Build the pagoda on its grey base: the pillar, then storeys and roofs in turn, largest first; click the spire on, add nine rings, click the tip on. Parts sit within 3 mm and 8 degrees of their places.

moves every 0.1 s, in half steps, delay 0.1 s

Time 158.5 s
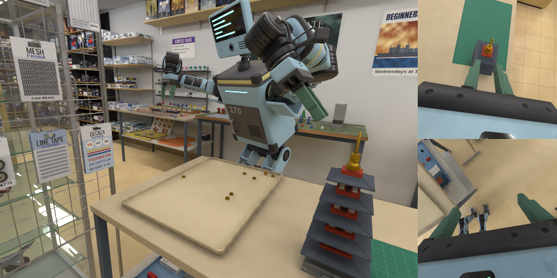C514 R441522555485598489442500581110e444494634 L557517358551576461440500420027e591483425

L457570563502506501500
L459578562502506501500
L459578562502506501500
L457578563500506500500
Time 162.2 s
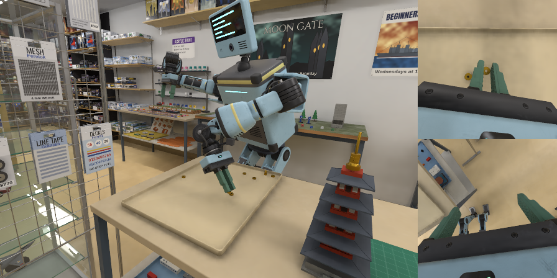C514 R441521555485598489442500581110e444494634 L524582406543577452426500433014e571505425

L547422440500494500500
L548424438500494500500
L548424438500492500500
L546424437498492499500
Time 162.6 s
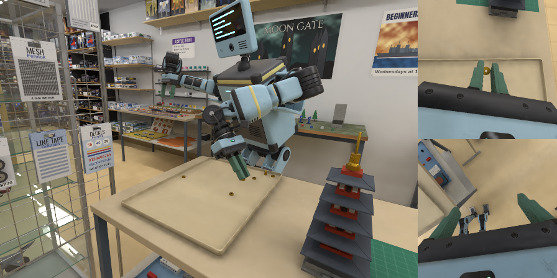C514 R441521555485598489442500581110e444494634 L534565393545577454429500430014e584497423

L546424437498494499500
L546424437500494500500
L548424436500494500500e532474503
L546424437498494499500e525472505
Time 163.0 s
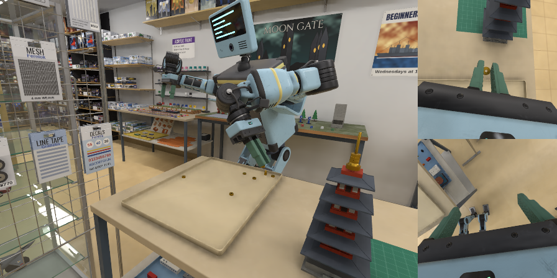C514 R441521555485598489442500581110e444494634 L544548379547577457433500426014e593491423

L546424437498494499500e519476505
L546424437500494500500
L548426438500494500500
L546422437498494499500
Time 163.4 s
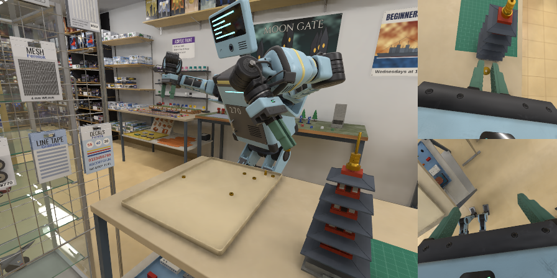C514 R441521555485598489442500581110e444495634 L554532365549577459436500423014e596487424

L546426437498494499500
L548432438498494499500
L548444438498494499500
L542478449498496499500
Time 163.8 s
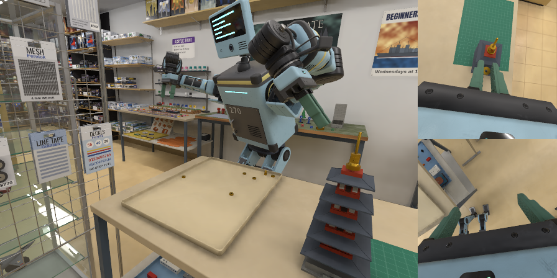C514 R441521555485598489442500581110e444495634 L565516351551577462440500420014e592484425

L533508465498496499500
L518514481
hold
hold
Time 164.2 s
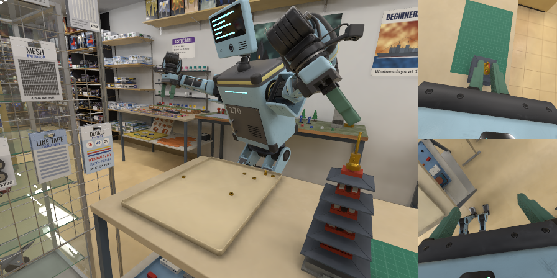C514 R441521555485598489442500581110e444495634 L571516345553576463442500418014e591485425

L499500502
L501500498e503492505
L508502494
L513500490
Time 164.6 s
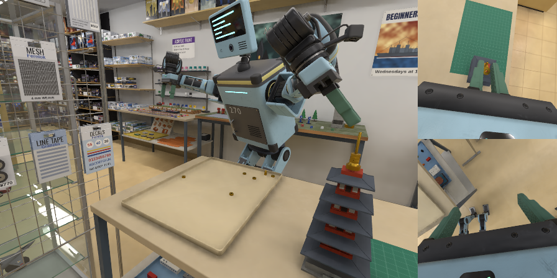C514 R441521555485598489442500581110e444494634 L571516344553576462442500419014e591484425

L517502488
L517502488
L511504493
L504506498
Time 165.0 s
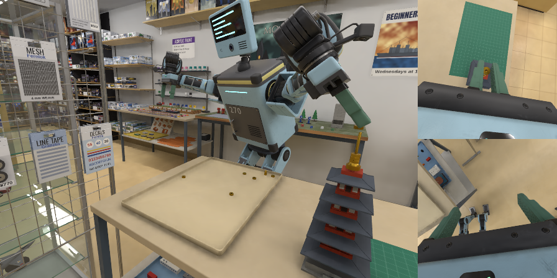C514 R441521555485598489442500581110e444494634 L575516342553576463442500419014e591485425

hold
hold
hold
L498500499
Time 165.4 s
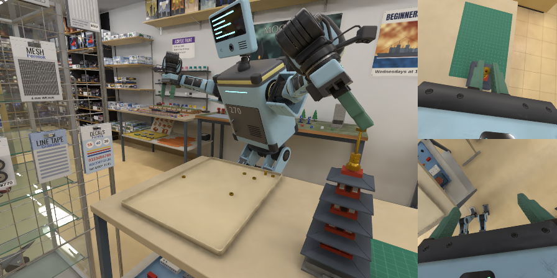C514 R441521555485598489442500581110e444494634 L575517342553576463442500419014e592485424

hold
L498504499
L500506500
L500508500
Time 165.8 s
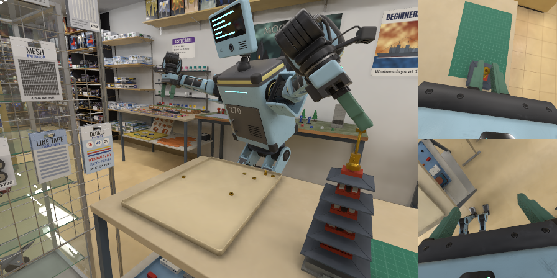C514 R441521555485598489442500581110e444494634 L575518342553576463442500419014e591485424

L500510500
L500510500
L500510500
L500512500
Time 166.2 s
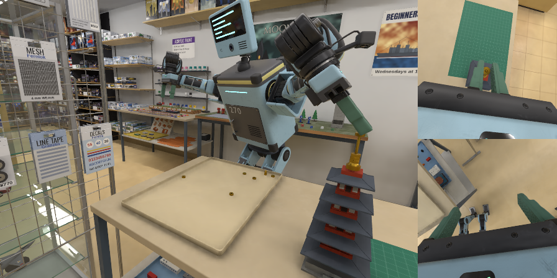C514 R441521555485598489442500581110e444494634 L575520342553576463442500419014e592486424

L500512500
L500510500
L500510500
L500512500
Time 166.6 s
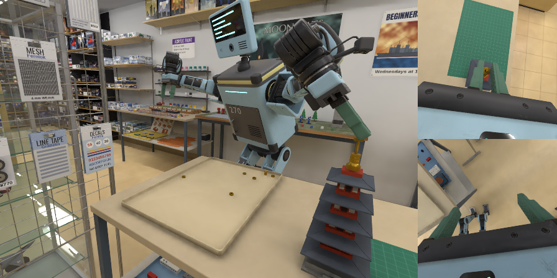C514 R441521555485598489442500581110e444494634 L575522342553576463442500419014e593487424

L500512500
L500510500
L500510500
L500510500
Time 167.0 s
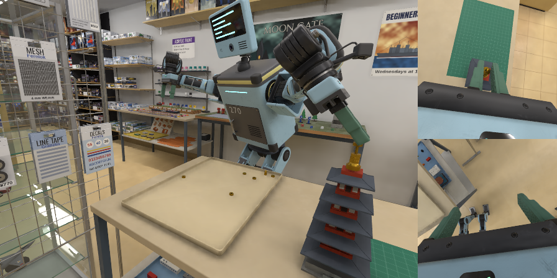C514 R441521555485598489442500581110e444494634 L575525342553576463442500419014e593488423

L500510500
L500512500
L500512500
L500510500
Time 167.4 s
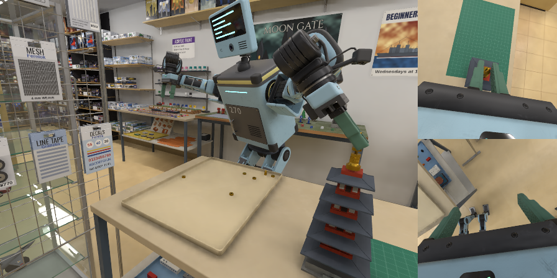C514 R441521555485598489442500581110e444494634 L575527342553576463442500419014e594489423

L499510502
L499508502
L500500500
hold
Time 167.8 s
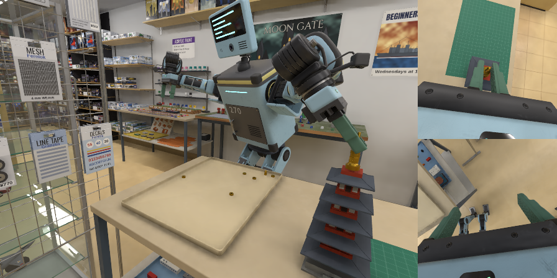C514 R441521555485598489442500581110e444494634 L574528342553576462442500419014e594490423

hold
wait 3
L500500500500500500513
hold
hold
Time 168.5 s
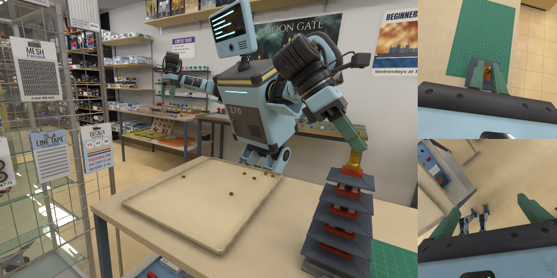C514 R441521555485598489442500581110e444494634 L574528342553576463442500419022e594490423

hold
hold
L492488504
L479470514
